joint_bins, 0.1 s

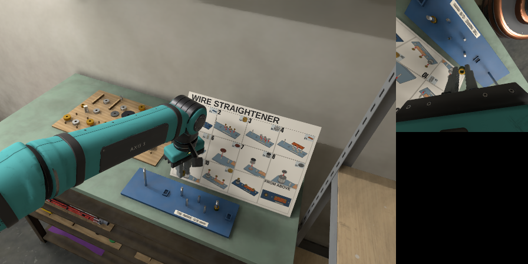R joints 38 -3 108 1 75 -76, 503 -340 110, 1 1 -100, -62 79 0, 15. Camera -41 -347 763, 74 -4 -67, 1 -100 7

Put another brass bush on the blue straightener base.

136 128 130 128 126 120 18
